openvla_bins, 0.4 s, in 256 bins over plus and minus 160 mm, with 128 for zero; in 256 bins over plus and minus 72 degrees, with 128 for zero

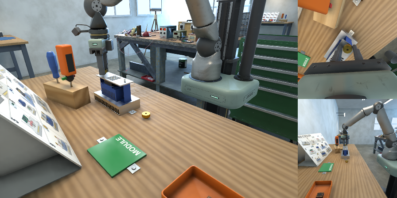R -176 -113 720, 2 91 42, 8 -42 90, 35. Base. Camera 321, -2 -91 -42

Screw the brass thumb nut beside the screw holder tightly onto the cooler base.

128 128 128 126 45 89 81 128 128 128
